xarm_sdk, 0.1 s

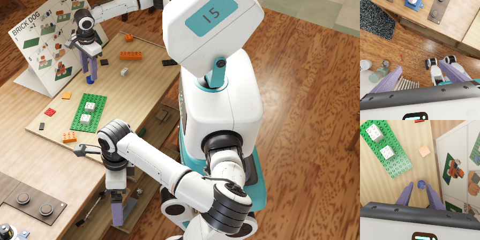R 461 -442 61, 0 1 -100, 63 -77 -1, 46. L 337 283 269, 0 0 -100, 0 -100 0, 128. Base. Camera 300 973 1338, -10 -67 -74, -99 8 7
right.set_servo_cartesian([460.9, -442.1, 61.2, -179.7, -0.3, 39.4])
right.set_gripper_position(308)
left.set_servo_cartesian([337.1, 283.0, 268.6, 180.0, 0.0, 0.0])
left.set_gripper_position(850)
base.move(0.0, 0.0, 0.0)

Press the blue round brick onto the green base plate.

right.set_servo_cartesian([461.6, -448.0, 61.2, -180.1, 0.0, 35.4])
left.set_servo_cartesian([337.1, 283.2, 268.5, 180.0, 0.0, 0.0])
